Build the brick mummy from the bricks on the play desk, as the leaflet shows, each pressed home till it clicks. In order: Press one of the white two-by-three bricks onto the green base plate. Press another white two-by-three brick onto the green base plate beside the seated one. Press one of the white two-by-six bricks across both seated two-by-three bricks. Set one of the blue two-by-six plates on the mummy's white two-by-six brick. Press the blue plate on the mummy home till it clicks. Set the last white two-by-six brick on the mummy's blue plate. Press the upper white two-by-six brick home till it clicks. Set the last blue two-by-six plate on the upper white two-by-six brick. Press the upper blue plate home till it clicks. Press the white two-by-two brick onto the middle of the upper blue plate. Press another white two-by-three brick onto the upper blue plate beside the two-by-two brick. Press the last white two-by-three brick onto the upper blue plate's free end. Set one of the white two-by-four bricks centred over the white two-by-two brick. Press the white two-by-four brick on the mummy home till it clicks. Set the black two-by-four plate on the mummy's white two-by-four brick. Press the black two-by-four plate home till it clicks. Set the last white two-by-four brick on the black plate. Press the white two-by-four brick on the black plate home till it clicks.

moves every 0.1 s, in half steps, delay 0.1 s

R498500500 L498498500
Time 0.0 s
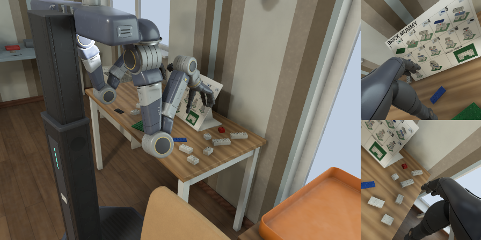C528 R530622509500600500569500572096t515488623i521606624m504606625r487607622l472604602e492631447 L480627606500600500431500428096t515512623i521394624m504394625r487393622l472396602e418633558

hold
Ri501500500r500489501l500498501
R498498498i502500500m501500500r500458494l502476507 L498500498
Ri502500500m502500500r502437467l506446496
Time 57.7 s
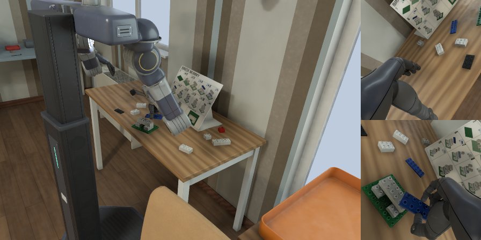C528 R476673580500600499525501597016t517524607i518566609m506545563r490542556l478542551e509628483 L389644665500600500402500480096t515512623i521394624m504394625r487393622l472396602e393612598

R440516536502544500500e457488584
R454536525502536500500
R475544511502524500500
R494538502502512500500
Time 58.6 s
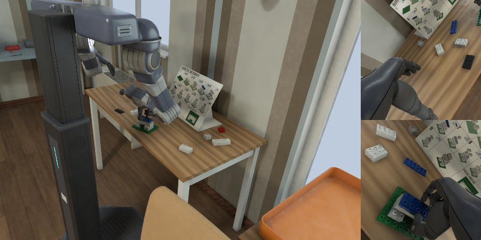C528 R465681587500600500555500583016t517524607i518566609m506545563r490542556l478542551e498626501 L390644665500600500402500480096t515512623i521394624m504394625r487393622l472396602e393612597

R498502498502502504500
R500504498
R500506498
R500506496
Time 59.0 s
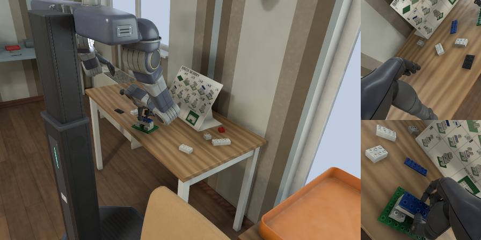C528 R465682588498600501556500583016t517524607i518566609m506545563r490542556l478542551e498626501 L389644665500600500402500480096t515512623i521394624m504394625r487393622l472396602e393612598

R502504496502500500500
hold
hold
hold
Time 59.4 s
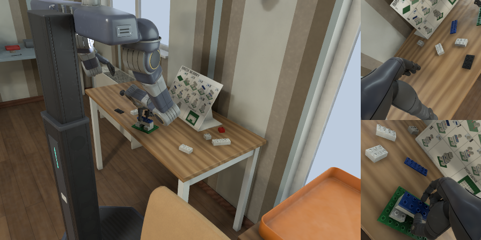C528 R465683588498600502556500583016t518524607i518566609m506545563r490542556l478542551e498626500 L389644665500600500402500480096t515512623i521394624m504394625r487393622l472396602e393612598

hold
R502500496
hold
R502500498
R502500498
hold
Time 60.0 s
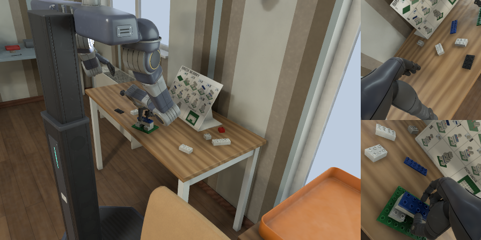C528 R465683588498600502556500583016t518524607i518566609m506545563r490542556l478542551e498626500 L389644665500600500402500480096t515512623i521394624m504394625r487393622l472396602e393612598

R502502496
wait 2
R500500498t500505498i501493497
R500498498t500502499i500497499
Rt500499500i500501500
R498498498t500497500i500502500
Rt500496500i500504500
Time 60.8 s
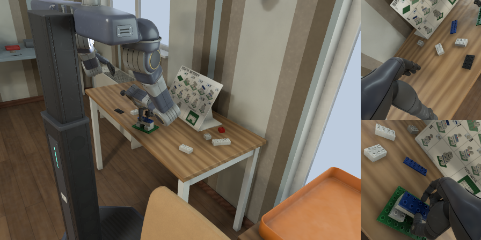C528 R465683588498600501556500583016t517524607i518566608m506545563r490542556l478542551e498626500 L389644665500600500402500480096t515512623i521394624m504394625r487393622l472396602e393612598

R500496498t499495500i499506500m500500501
R500490498t499497499i499507499m500499505r500498503l500499501
R500482498m500500506r500498506l501498505
R500476498m500500506r500499505l500498504
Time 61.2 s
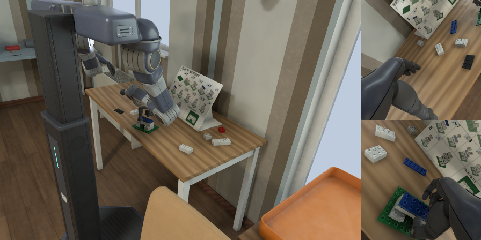C528 R465681588498600502556500583025t517519607i517573608m506544566r490541557l478541551e498626500 L389644665500600500402500480096t515512623i521394624m504394625r487393622l472396602e393612598

R500470498m500500506r500500503l501499506
R500470498m500499505r500500502
R502476496r500500502l501499504
R500486498m500500502r500500502l500500502
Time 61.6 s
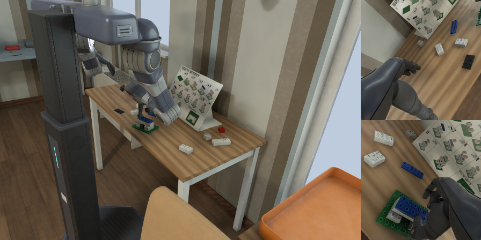C528 R465676588498600502556500583025t517519606i517575608m506544573r490540562l479539558e499626501 L389644665500600500402500480096t515512623i521394624m504394625r487393622l472396602e393612598

R500494498r500500502
Rr500500502l500500501
Rr500500502
hold
Rt500499504i499503506m500500504
Rt501492512i501513514m499505522
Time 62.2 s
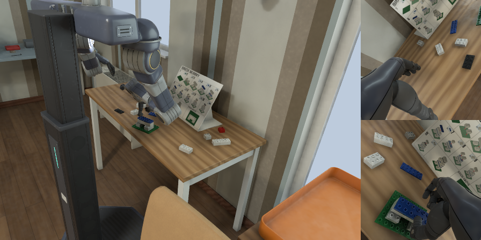C528 R465675588498600502556500583025t517519606i517575608m506544574r490540566l478539560e499626501 L389644665500600500402500480096t515512623i521394624m504394625r487393622l472396602e393612598

Rt501481517i503523516m498528544
Rt497473512i506524510m499551544
Rt498478505i506516503m499552527
Rm502537507
